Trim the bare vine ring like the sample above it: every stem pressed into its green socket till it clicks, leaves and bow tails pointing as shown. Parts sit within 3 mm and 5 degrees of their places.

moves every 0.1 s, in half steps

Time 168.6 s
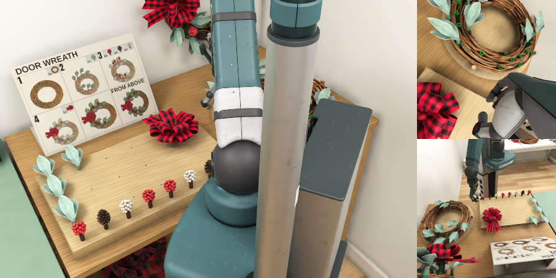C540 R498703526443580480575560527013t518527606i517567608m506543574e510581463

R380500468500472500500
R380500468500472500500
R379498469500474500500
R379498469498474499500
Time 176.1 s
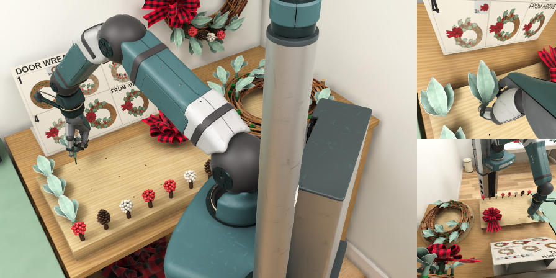C540 R395714497473580446535560572000t518548621i517570608m506543574e456605456

R516414505498504499500t501506497
R535414510498510499500
R562436520500518500500t501506497
R587462531500524500500t501505497
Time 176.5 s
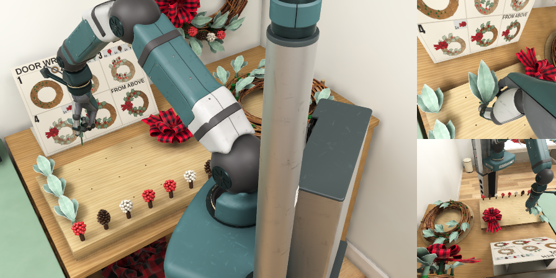C540 R405698501468580449542560568000t518549620i517570608m506543574e464593453

R601482534498530499500
R612496537498532499500
R617500540500534500500
R618500538500536500500
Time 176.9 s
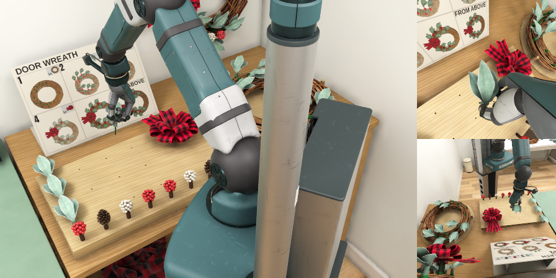C540 R429697509456580459558560555000t518549620i517570608m506543574e477584455

R621500538498536499500
R621500541498536499500
R621502541500536500500
R621502541500536500500
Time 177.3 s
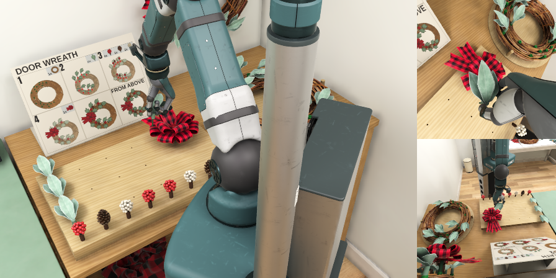C540 R456697519447580472571560537000t518549620i517570608m506543574e490580457

R621500538500534500500
R619500540500536500500
R619500540500536500500
R619502540500536500500
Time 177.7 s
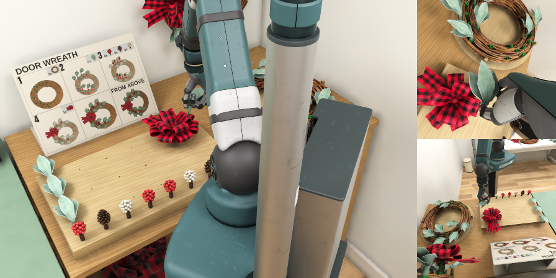C540 R482697527441580488578560517000t518549620i517570608m506543574e502579459

R619502540500536500500
R619500540500536500500
R619500540500536500500
R618500541500536500500
